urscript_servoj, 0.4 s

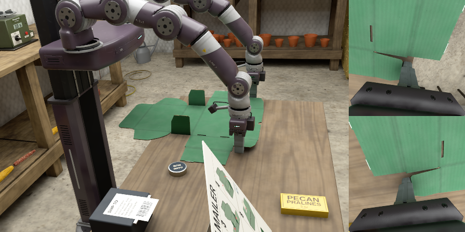R joints 2 84 11 45 -1 41 -1, 578 -210 16, 0 -1 -100, 1 100 -1, 0. L joints 2 85 9 45 1 41 -3, 578 206 15, -1 -1 -100, 0 100 -1, 0. Torso joints 830. Base. Camera 714 -1188 640, -30 84 -45, 95 29 -8
servoj([0.0359, 1.4615, 0.1846, 0.7863, -0.0215, 0.7100, -0.0096]) # right
rq_move(255) # right
servoj([0.0366, 1.4833, 0.1532, 0.7905, 0.0125, 0.7239, -0.0449]) # left
rq_move(255) # left
set_torso([0.830])
set_base([0.000, 0.000, 0.0000])

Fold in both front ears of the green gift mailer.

servoj([0.0197, 1.4175, 0.1993, 0.8218, -0.0225, 0.7025, 0.0071]) # right
servoj([0.0221, 1.4368, 0.1678, 0.8277, 0.0118, 0.7158, -0.0302]) # left
set_base([0.000, 0.000, 0.0001])
